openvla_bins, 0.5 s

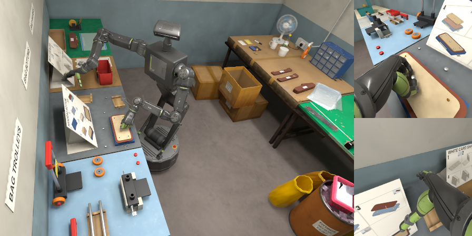R -761 -245 1649, -33 93 17, -91 -36 18, 96, tips 15 -31 112, 21 125 112, 4 125 113, -12 125 109, -29 121 88. L -416 59 1694, -61 57 56, -1 -71 70, 11, tips 17 -29 106, 17 -65 108, 6 -43 74, -10 -40 66, -21 -39 59. Base. Camera 1332, 15 -70 -70

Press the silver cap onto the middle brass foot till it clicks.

128 128 128 128 128 128 255 128 128 128 128 128 128 128 128 128 128 128 128 128 128 128 128 129 125 128 128 128 5 128 127 128 129 134 128 128 128 128 128 128 128 128 128 128 128 128 128
